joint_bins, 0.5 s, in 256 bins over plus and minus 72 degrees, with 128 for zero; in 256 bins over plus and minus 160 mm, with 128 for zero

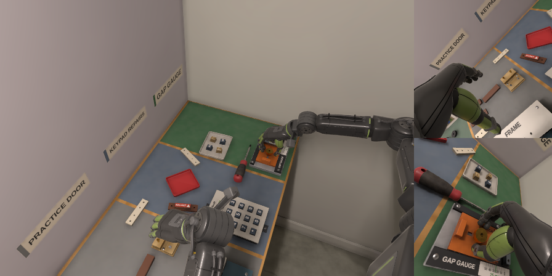R joints 93 74 -104 90 81 -43 16, 535 -439 906, 0 0 -100, 100 8 0, 38, tips 15 20 125, 24 73 125, 6 73 125, -10 40 66, -21 39 60. L joints 93 36 -68 103 64 -97 60, 527 129 1100, 0 0 -100, -100 0 0, 96, tips 15 12 123, 21 -106 124, 4 -106 125, -13 -107 122, -28 -104 102. Torso joints 400. Base. Camera 279 367 1803, 40 -57 -71, -82 -58 0

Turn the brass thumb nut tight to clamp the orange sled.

123 126 135 115 164 126 71 103 128 128 128 128 128 128 128 128 128 128 128 128 128 128 128 128 128 128 128 128 128 128 255 128 128 128 128 128 128 128 128 128 128 128 128 128 128 128 128 128 128 128
